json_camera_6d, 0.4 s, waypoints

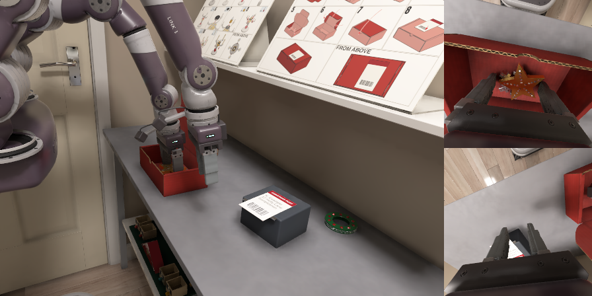R -31 56 700, 7 91 41, -33 -37 87, 39. L -153 61 967, 3 90 43, -49 -36 79, 88. Base. Camera 454, 7 -93 -37
{"right": {"position": [-0.031, 0.056, 0.700], "rotation": [-0.941, 0.198, -0.276, -0.332, -0.367, 0.869], "gripper": 0.039}, "left": {"position": [-0.153, 0.061, 0.967], "rotation": [-0.869, 0.235, -0.435, -0.494, -0.362, 0.791], "gripper": 0.088}, "base": [0.000, 0.000, 0.000]}

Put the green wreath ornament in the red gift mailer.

{"right": {"position": [-0.031, 0.056, 0.700], "rotation": [-0.940, 0.199, -0.275, -0.332, -0.366, 0.869], "gripper": 0.039}, "left": {"position": [-0.149, 0.002, 0.945], "rotation": [-0.867, 0.238, -0.438, -0.497, -0.361, 0.789], "gripper": 0.088}, "base": [0.000, 0.000, 0.000]}
